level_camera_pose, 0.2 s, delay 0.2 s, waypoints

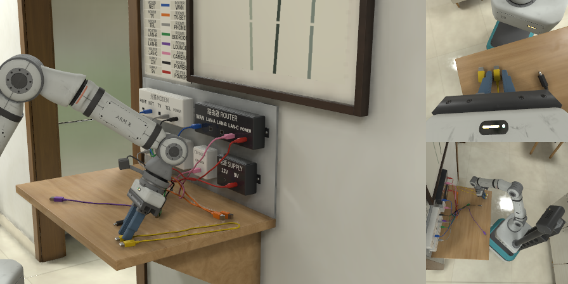R -204 547 1376, -48 85 -21, -40 0 92, 22. Base. Camera 564, 0 23 97, 100 0 0
R449637594452585479460500592022 B500500500

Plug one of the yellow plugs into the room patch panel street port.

R449637594453586479459500591000
